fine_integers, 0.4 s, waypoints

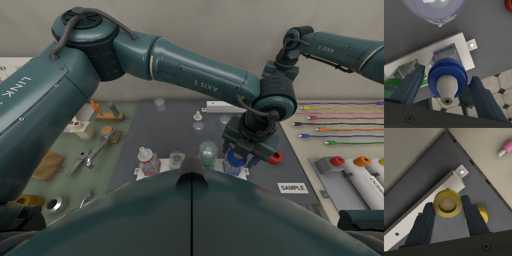R 591 -332 108, 0 0 -100, -49 -87 0, 39. L 282 -132 123, 1 0 -100, -59 -81 -1, 66. Base. Head 0 52. Camera 104 0 480, 62 0 -79, 0 -100 0
59060,-33215,10761,-30365,8032,-14,3950,28234,-13181,12330,-29813,9781,-104,6637,0,0,0,-8,9064

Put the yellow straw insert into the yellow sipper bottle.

58979,-33130,15971,-30402,7899,-17,3142,28255,-13094,17786,-29855,9650,-113,6637,-1,0,0,-27,9052
